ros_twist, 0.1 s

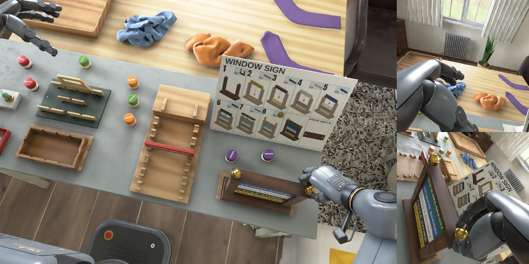R 395 -605 1079, -1 -1 -100, 74 68 -1, 17, tips 16 29 123, 25 63 124, 6 62 124, -14 43 56. L 576 80 1317, 24 -70 -67, -94 -35 3, 96, tips 17 13 122, 29 -106 123, 6 -107 125, -18 -107 121. Base. Camera 197 -344 1858, 35 8 -93, 21 -98 0

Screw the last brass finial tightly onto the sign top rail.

right_twist: {linear: {x: 0.000, y: 0.000, z: 0.000}, angular: {x: 0.00, y: 0.01, z: 0.59}}
right_gripper: {position: 0.016}
right_thumb: {thumb_x: 0.002, thumb_y: -0.032, thumb_z: 0.001}
right_index: {index_x: 0.000, index_y: 0.022, index_z: 0.001}
right_middle: {middle_x: 0.000, middle_y: 0.020, middle_z: 0.000}
right_ring: {ring_x: 0.000, ring_y: 0.000, ring_z: 0.000}
left_twist: {linear: {x: 0.000, y: 0.000, z: 0.000}, angular: {x: 0.00, y: 0.00, z: 0.00}}
left_gripper: {position: 0.096}
left_thumb: {thumb_x: 0.000, thumb_y: 0.000, thumb_z: 0.000}
left_index: {index_x: 0.000, index_y: 0.000, index_z: 0.000}
left_middle: {middle_x: 0.000, middle_y: 0.000, middle_z: 0.000}
left_ring: {ring_x: 0.000, ring_y: 0.000, ring_z: 0.000}
cmd_vel: {linear: {x: 0.000, y: 0.000}, angular: {z: 0.00}}
